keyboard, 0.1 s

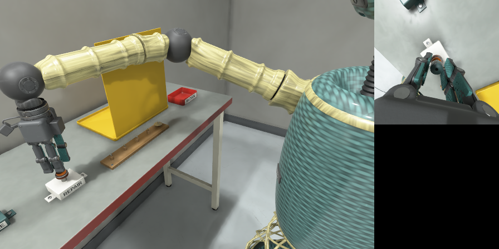R -374 402 487, 0 100 0, -11 0 99, 32. Base. Camera 502, -2 52 85, 100 4 0

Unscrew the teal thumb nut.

> e11 z4
